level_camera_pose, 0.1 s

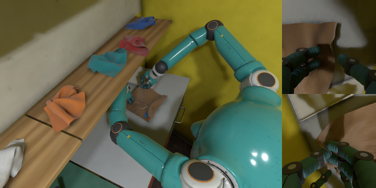R -41 735 807, -47 81 34, 57 58 -58, 0, tips 0 -5 146, 12 4 147, -12 4 148. L -146 792 738, 1 92 39, -74 -25 63, 26, tips 0 22 146, 12 -21 146, -12 -21 147. Base. Camera 1659, -5 71 70, 100 7 0
R490684452453581534557558442000t500500500i500500500m500500500 L464698435501592539426475563026t500500500i500500500m500500500 B500500500

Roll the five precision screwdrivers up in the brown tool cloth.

Rt500508497i500494497m500491496 L464701438507593537427479565026
